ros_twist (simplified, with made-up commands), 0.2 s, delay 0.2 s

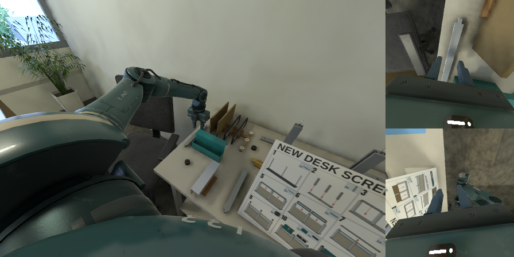R 276 -371 290, 0 0 -100, -96 -28 0, 34. L 554 415 51, 0 0 -100, 9 -100 0, 38. Base. Head 41 42. Camera 93 55 571, 56 49 -67, 66 -76 0

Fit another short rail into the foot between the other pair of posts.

right_twist: {linear: {x: 0.000, y: 0.000, z: 0.000}, angular: {x: 0.00, y: 0.00, z: 0.00}}
right_gripper: {position: 0.034}
left_twist: {linear: {x: 0.000, y: -0.001, z: -0.018}, angular: {x: 0.00, y: 0.00, z: 0.00}}
left_gripper: {position: 0.038}
cmd_vel: {linear: {x: 0.000, y: 0.000}, angular: {z: 0.00}}
head: {pan: 0.00, tilt: 0.00}
